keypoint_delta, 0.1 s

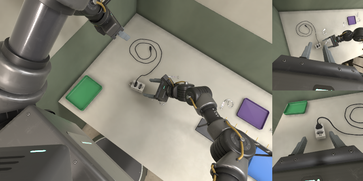R 101 878 297, -72 62 31, 39 0 92, 77. L -24 573 410, 51 85 14, 49 -15 -86, 37. Base. Camera 1770, 4 95 30, 100 -4 0

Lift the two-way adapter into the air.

R493518506499500502501500502 L500500500500500500500500500 B500500500
